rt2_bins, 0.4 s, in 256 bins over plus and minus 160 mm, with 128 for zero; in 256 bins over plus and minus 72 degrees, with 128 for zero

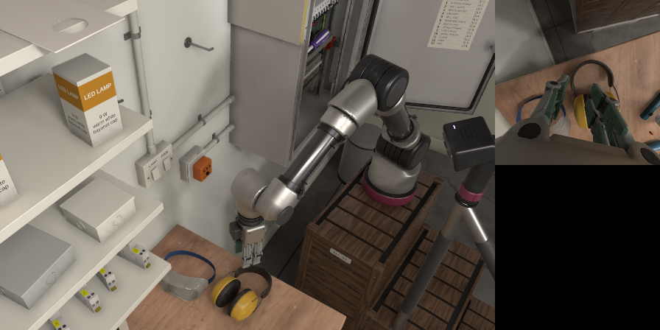R 423 498 116, 0 1 -100, -88 47 0, 40. Camera 2 1089 1106, 44 -59 -68, -78 -62 4

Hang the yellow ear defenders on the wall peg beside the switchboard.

0 133 125 87 128 128 126 164
